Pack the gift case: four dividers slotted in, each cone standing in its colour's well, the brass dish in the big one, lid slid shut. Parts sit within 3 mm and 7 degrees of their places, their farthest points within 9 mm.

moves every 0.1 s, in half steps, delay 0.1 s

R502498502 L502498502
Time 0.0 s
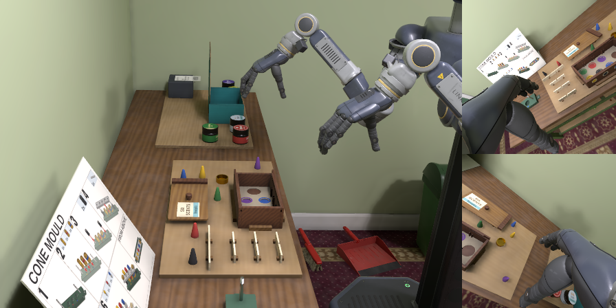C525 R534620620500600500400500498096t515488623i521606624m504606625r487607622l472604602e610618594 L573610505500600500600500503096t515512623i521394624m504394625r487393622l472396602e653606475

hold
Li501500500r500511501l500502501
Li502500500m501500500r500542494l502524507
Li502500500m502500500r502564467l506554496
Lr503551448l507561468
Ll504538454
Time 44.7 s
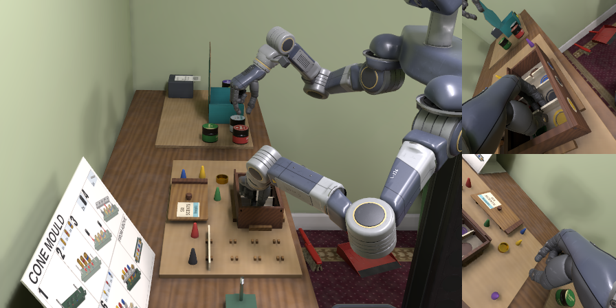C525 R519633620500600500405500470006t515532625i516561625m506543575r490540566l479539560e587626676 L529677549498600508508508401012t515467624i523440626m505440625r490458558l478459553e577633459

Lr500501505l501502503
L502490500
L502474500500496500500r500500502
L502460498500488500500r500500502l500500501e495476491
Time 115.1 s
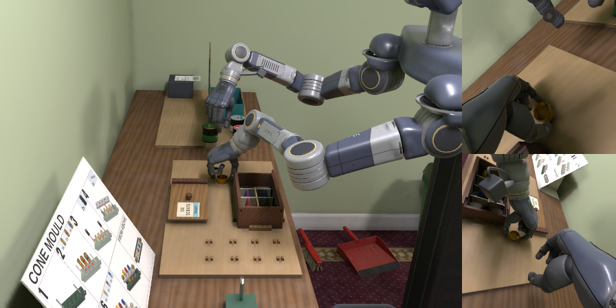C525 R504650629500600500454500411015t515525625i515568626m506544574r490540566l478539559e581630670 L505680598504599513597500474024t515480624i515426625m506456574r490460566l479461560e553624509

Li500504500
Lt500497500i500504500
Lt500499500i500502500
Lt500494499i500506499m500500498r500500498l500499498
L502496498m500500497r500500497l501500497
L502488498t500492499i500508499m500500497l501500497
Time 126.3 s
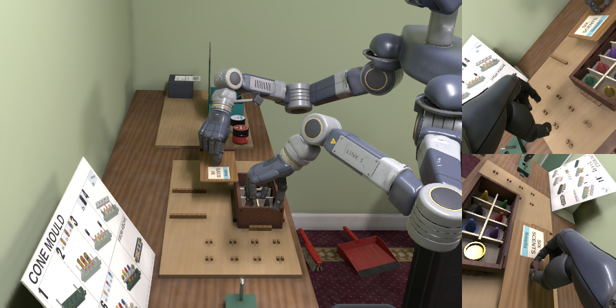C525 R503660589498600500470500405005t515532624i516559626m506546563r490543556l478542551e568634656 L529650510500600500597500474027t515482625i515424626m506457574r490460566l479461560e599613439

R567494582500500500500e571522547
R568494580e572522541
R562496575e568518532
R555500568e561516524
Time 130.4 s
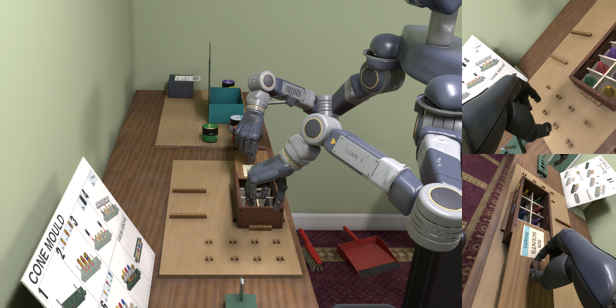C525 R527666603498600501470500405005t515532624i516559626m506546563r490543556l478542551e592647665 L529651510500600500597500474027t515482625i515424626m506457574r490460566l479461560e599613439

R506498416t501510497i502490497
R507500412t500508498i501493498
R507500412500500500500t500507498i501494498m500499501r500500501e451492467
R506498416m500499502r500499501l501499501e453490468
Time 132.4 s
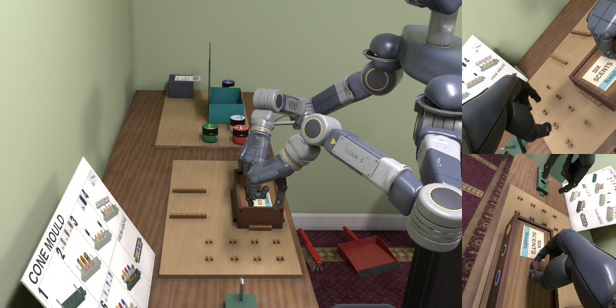C525 R529666562498600501470500405007t515530624i516559625m506546563r490543556l478542551e571644649 L529651510500600500597500474027t515482625i515424626m506457574r490460566l479461560e599613439

Rt500496500i500504500
Rt500495500i499507500m500500502r500500503l500498504
Rt500498500m500497505r500499504l500499503
Rm500498508r500498507l501498506
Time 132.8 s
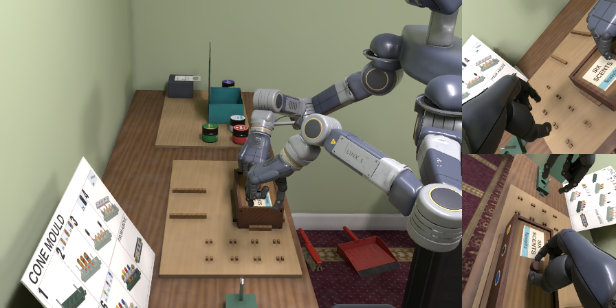C525 R529666562498600501470500405014t515526625i516564625m506545563r490543557l478541552e571644649 L529651510500600500597500474027t515482625i515424626m506457574r490460566l479461560e599613439

Rt500501500m500499504l500500503
R502496500m500500502r500501503l500500503
R502480500m500500502r500500502l500500502
R503466505r500500502
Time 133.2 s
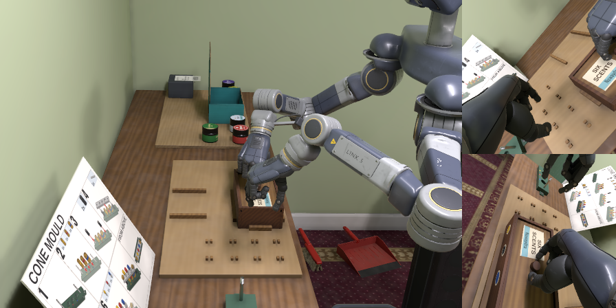C525 R529666562498600501470500405015t515525624i515568626m506543569r490541563l478540557e571644649 L529651510500600500597500474027t515482625i515424626m506457574r490460566l479461560e599613439

R506458523m500500502
R511458544m500500502r500499501l500500501
R515454567m500500502r500499501
R519454578m500500502l501499501e527486547
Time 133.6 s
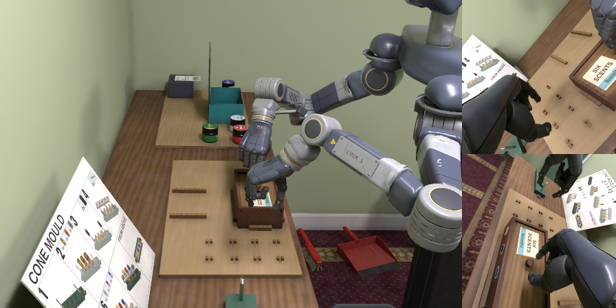C525 R530658566498600501470500405015t515525624i515568626m506543571r490541565l478540559e570641651 L529651510500600500597500474027t515482625i515424626m506457574r490460566l479461560e599613439

R518462572m500501502
R514470559
R511476544
R507482532
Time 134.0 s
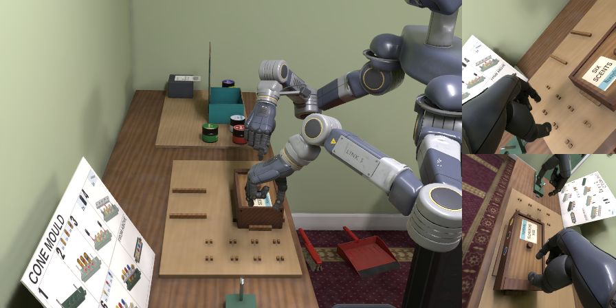C525 R533649581498600500470500405015t515525624i515568626m507543574r490540566l479539560e576640660 L529650510500600500597500474027t515482625i515424626m506457574r490460566l479461560e599613439

R505492517
hold
hold
hold
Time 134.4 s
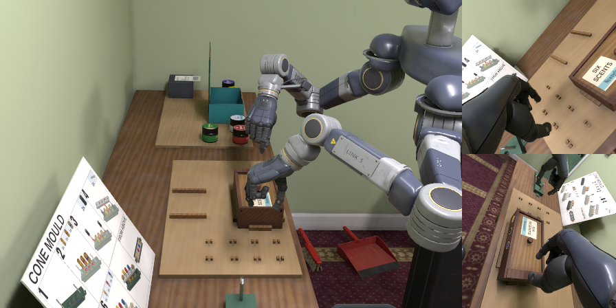C525 R534647586498600501470500405015t515525624i515568626m507544574r490540566l479539560e578639662 L529651510500600500597500474027t515482625i515424626m506457574r490460566l479461560e599613439

R502498500
hold
hold
hold
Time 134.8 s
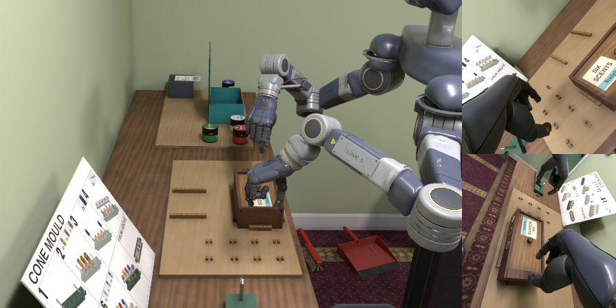C525 R534647586498600501470500405015t515525624i515568626m507544574r490540566l479539560e578639662 L529651510500600500597500474027t515482625i515424626m506457574r490460566l479461560e599613439

hold
hold
hold
hold
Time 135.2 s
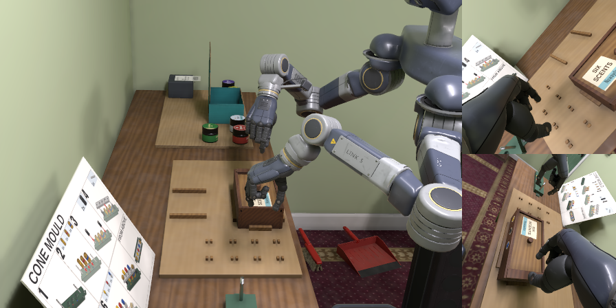C525 R534647586498600501470500405015t515525624i515568626m507544574r490540566l479539560e578639662 L529651510500600500597500474027t515482625i515424626m506457574r490460566l479461560e599613439

done
